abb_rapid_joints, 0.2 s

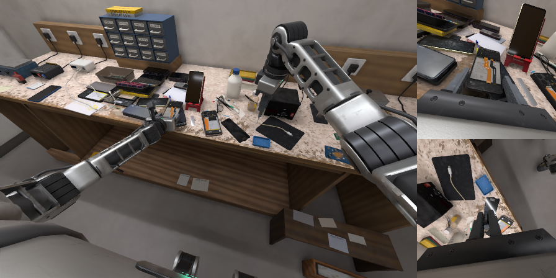R joints 72 -1 -46 51 -136 103 147, 587 -41 183, 10 2 -99, -93 34 -9, 12. L joints 21 37 -33 77 -19 -28 -111, 616 352 27, 92 14 -37, 16 -99 0, 74. Torso joints 418. Camera 116 21 508, 64 18 -75, 27 -96 0
T_ROB_R: MoveAbsJ [71.7,-1.0,-46.2,51.4,-136.5,103.2,146.7], vmax, fine, tool0;
T_ROB_R: g_MoveTo 11.5;
T_ROB_L: MoveAbsJ [20.8,36.8,-32.6,77.3,-18.8,-27.8,-111.5], vmax, fine, tool0;
T_ROB_L: g_MoveTo 74.2;
Set_torso [417.6];

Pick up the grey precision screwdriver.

T_ROB_R: MoveAbsJ [71.7,-0.9,-46.2,51.5,-136.5,103.3,146.8], vmax, fine, tool0;
T_ROB_R: g_MoveTo 0.0;
T_ROB_L: MoveAbsJ [20.9,39.3,-33.5,81.5,-15.8,-30.6,-112.4], vmax, fine, tool0;
T_ROB_L: g_MoveTo 64.1;
